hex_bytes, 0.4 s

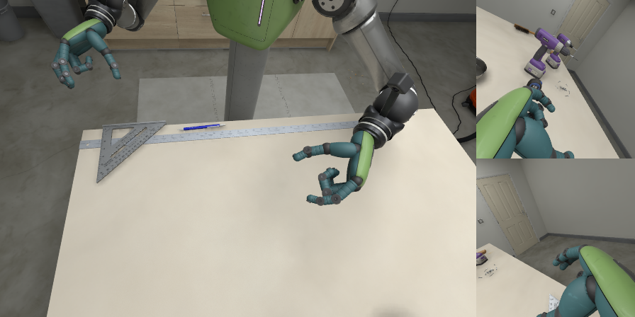R -290 404 431, 38 51 -77, -83 -17 -53, 81, tips 15 -1 124, 24 93 126, 6 95 125, -10 40 67, -21 39 60. L 162 377 187, -91 39 -11, -15 -6 99, 46, tips 15 -4 124, 15 -86 121, 6 -44 75, -10 -40 66, -22 -39 60. Camera 604, 9 86 50, 99 -10 0

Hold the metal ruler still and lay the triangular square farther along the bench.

7747CA8F09ED72350E46A80081E80A8007ED7FE7FF7D98008038067F97FD7FF7F17E49F49F18155CC7F2B6580F78276980D85F7B4800800800800800800800800800
